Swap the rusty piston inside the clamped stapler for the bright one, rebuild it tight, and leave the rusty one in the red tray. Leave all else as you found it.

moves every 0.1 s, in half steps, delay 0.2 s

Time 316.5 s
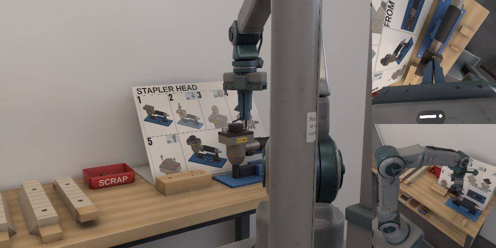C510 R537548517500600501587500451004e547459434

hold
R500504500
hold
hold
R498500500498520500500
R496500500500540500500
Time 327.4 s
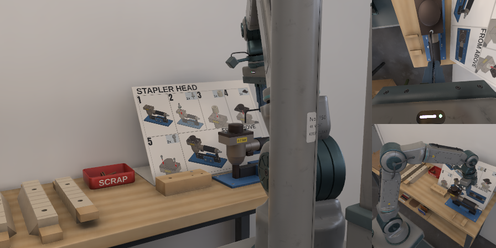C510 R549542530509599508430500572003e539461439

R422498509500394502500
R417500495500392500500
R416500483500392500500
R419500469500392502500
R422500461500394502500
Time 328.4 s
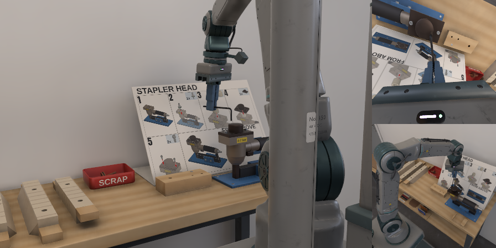C510 R511541519489599506456500410003e539459433

R497518442498402500500
R506518459498426500500
R508512475500452500500
R505504488500476500500
R504500496500492500500
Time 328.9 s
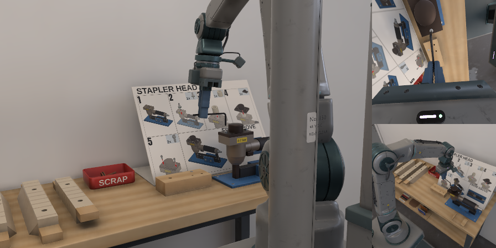C510 R508545504488599495540500408003e540457427

hold
R500500500
hold
hold
R500504500
R500510500
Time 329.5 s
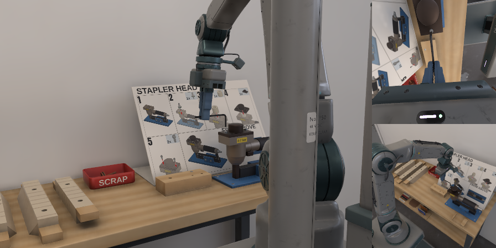C510 R508545503489599495543500410003e540457427

R500512500
R500510500
R500508498
hold
R500504500
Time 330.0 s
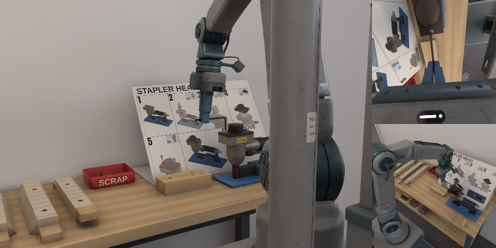C510 R508547503489599495543500410003e540457428

R500504500
R502504498500496500500
hold
R500502502498502502500
R499504506498508500500
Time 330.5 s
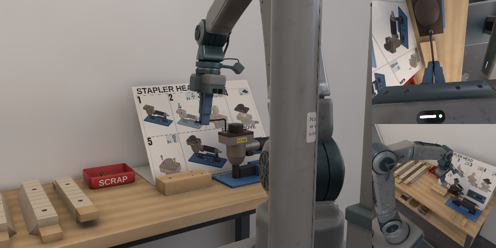C510 R508548503489599495545500411003e540457428

R500504502500502500500
R502502496500494500500
R500500498500498502500
R498500504500506500500
R498502504500506500500
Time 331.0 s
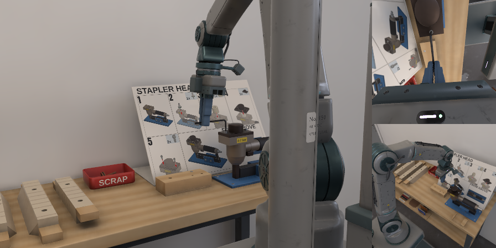C510 R508549503489599494545500410003e540457428

R498502504500504500500
R497500510500518500500
R494500521500538500500
R494500527500548500500
R495500529502550500500
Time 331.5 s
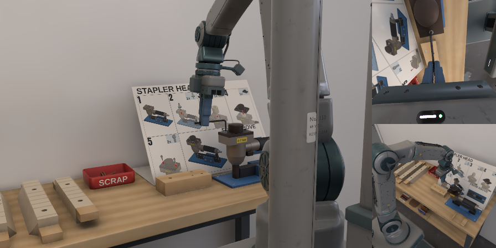C510 R507549505488599496528500404003e540458430

R498500520502532500500
hold
R500500504500502500500
R500500502
hold
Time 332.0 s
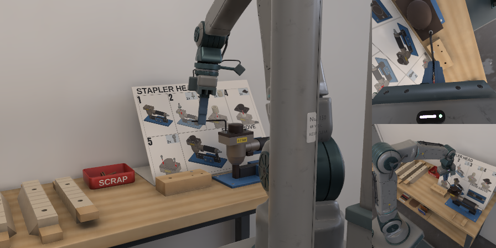C510 R506549509487599499505500400003e539458432

R500500504502504500500
R500500518502528500500
R501500532502554500500
R506500540500566500500
R510500539502568500500
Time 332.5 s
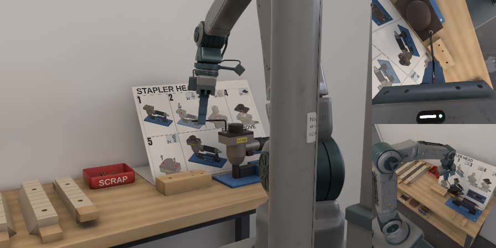C510 R507549512487599501491500400003e539459433

R515500539502568500500
R521500536502568500500
R525500534502570498500
R529500532502570498500
R533500527502570498500
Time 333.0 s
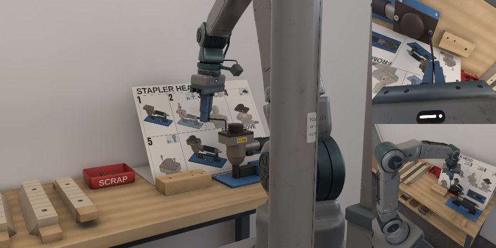C510 R510549521490599508434499425003e537460437

R536500523502570500500
R540500519502570498500
R543500514500572498500
R545500508502572498500
R546500502502572498500
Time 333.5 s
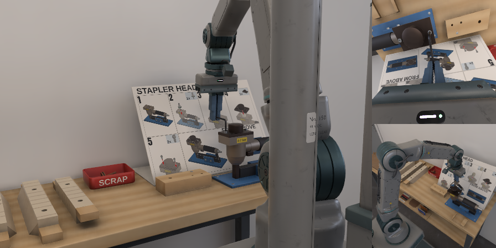C510 R519549526497599512401499484004e536461438

R548500496500572498500
R549500490500572498500
R549500484500572498500
R546500476500572498500
R544500470498572498500
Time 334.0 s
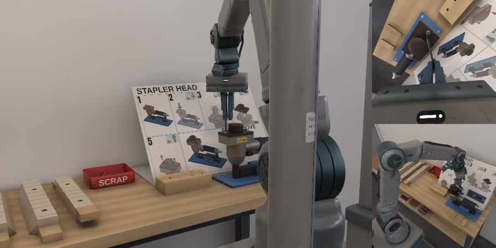C510 R529549526505599512411499546005e536460436

R539500464498572498500
R535500461498570496500
R530500455496570498500
R524500452496572498500
R519500448496572498500
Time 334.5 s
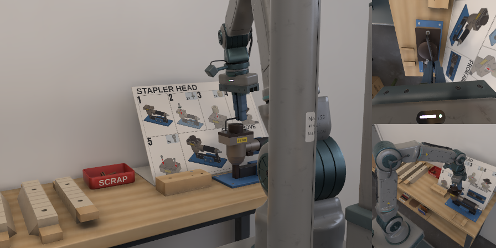C510 R537549520510599509449498586005e536459432

R513500447496572498500
R505500445496572500500
R497500444494572501500
R491500443494572501500
R483500443494570501500
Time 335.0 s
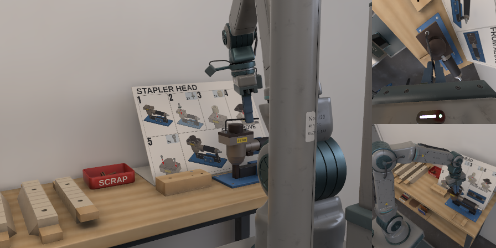C510 R540549511512599502511497599005e537457427

R477500446494570501500
R469500449494570503500
R466500453494566503500
R471500466496542502500
R478500478496518504500
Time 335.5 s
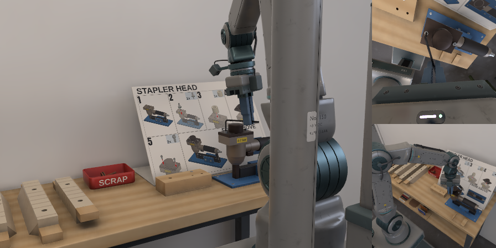C510 R537549501511599494567497574006e538456423

R480500482494506505500
hold
hold
R489502491496486504500
R498502498496468504500
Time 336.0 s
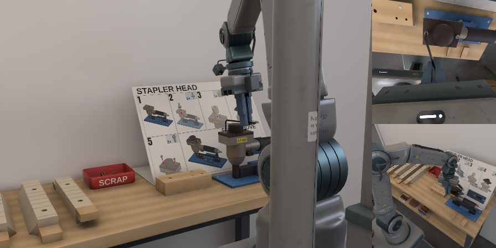C510 R536549499510599492576498565006e538456422

R503502506496462502500
R507504511496464500500
R503504508498478500500
R500502504
hold
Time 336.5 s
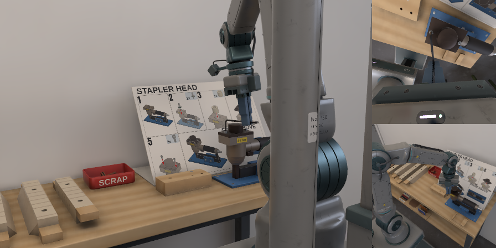C510 R537549501511599494555499584003e537457424

hold
hold
R500496500498498500500
R500490500498498498500
R500488500
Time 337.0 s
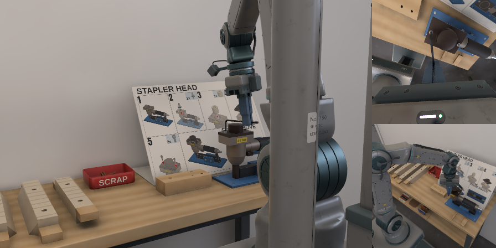C510 R537549501511599493554500584003e537457424

R498488502500496498500
R503490508500484500500
R508494517498466500500
R513494535498438500500
R511494551500412500500
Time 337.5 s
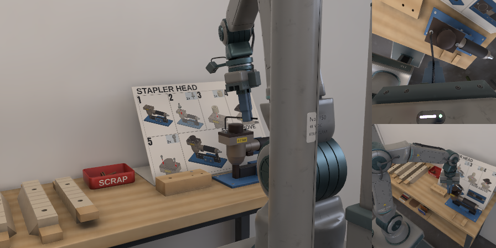C510 R537546503513599494547500588003e537457425

R501494562500400500500
R490498565500396500500
R478502564500394502500
R467500559500394502500
R458498552500394502500
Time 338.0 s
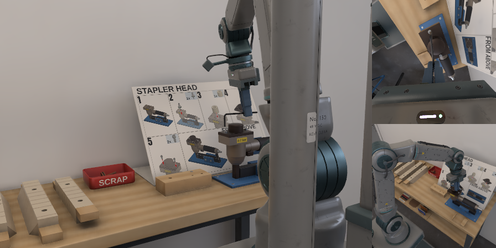C510 R538545518514599505464500593003e535459432

R448500547500392500500
R443500535500392500500
R438500524500394502500
R439500511500394502500
R438500501500394500500
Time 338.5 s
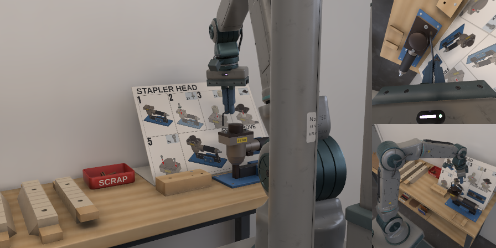C510 R524545530503599514402500520003e535461438

R439500489500394500500
R444500479498394500500
R453500468498394500500
R460500461498394502500
R472500454498394502500
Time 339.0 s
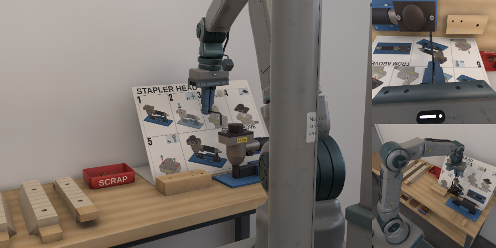C510 R508545528490599510430500428003e536461440

R482500451500394502500
R493500448500394500500
R504502451500398500500
R507518467498426500500
R506534481498458500500
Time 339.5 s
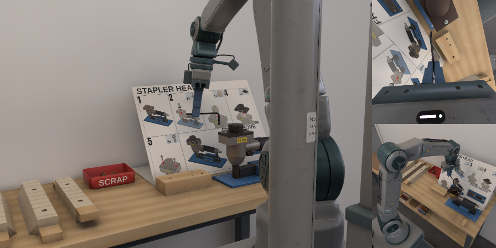C510 R503545515486599497522500402003e539460437

R507532487500482500500
R507522485
R507510487500500500500
R507502491
R507498491
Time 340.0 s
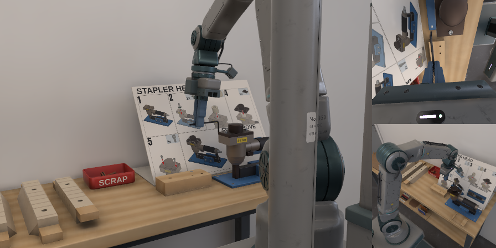C510 R505552510487599493549500413003e540460437

R505498490
R505502490
R505504488
R507504487
R507504489
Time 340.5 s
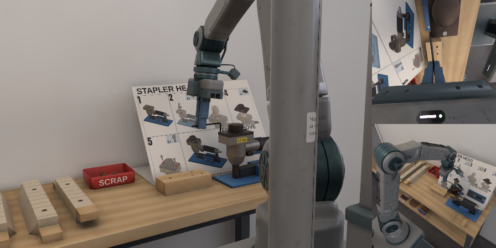C510 R506552508487599493549501413003e540459434

R505506490
R505506492
R504504496
hold
hold
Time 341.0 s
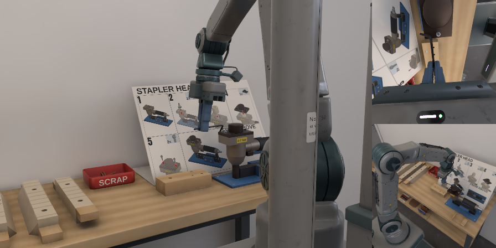C510 R508553505487599493549500413003e541459433

hold
R500484498
R505470493
R527472469
R551482443
